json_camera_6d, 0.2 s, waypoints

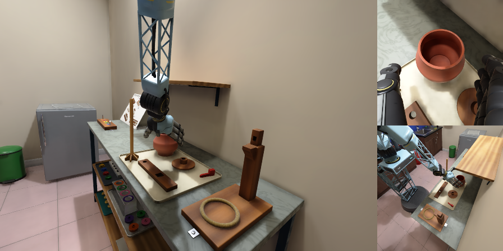R -125 56 850, -1 52 85, 100 8 -4, 152, tips 0 -92 176, 30 90 178, 0 90 178, -30 90 178. Camera 377, 7 -97 -23
{"arm": {"position": [-0.125, 0.056, 0.850], "rotation": [0.086, -0.851, 0.519, 0.996, 0.079, -0.036], "gripper": 0.152, "thumb": [0.000, -0.092, 0.176], "index": [0.030, 0.090, 0.178], "middle": [0.000, 0.090, 0.178], "ring": [-0.030, 0.090, 0.178]}}

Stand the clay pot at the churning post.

{"arm": {"position": [-0.125, 0.077, 0.887], "rotation": [0.086, -0.851, 0.519, 0.996, 0.075, -0.041], "gripper": 0.152, "thumb": [0.000, -0.088, 0.176], "index": [0.030, 0.086, 0.178], "middle": [0.000, 0.086, 0.178], "ring": [-0.030, 0.086, 0.178]}}
